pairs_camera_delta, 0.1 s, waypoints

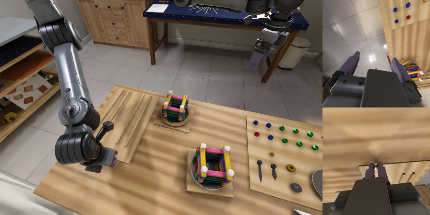R -182 189 534, 7 46 89, -98 -13 15, 15. L 376 -181 579, 3 65 76, -71 55 -44, 94. Base. Camera 556, -3 -65 -76

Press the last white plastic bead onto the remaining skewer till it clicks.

R: position x=+5 y=-14 z=+9 rotation rx=-23.0 ry=-8.1 rz=-6.5 grip=-15 | L: position x=+0 y=-1 z=+1 rotation rx=+0.1 ry=+0.0 rz=+0.0 | base forward=+0 left=+0 turn_left=+0.0
